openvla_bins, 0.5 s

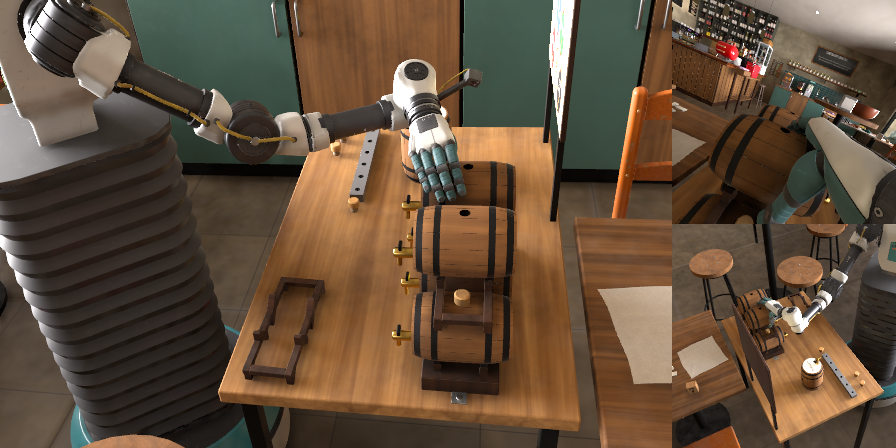R 204 -57 1213, 34 94 8, -16 14 -98, 96, tips 15 -21 118, 21 115 118, 4 115 120, -13 116 117, -28 113 96. Base. Camera 918, -10 -79 -60

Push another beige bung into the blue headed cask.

114 90 125 128 128 128 255 128 128 128 128 128 128 128 128 128 128 128 128 128 128 128 128 128 128
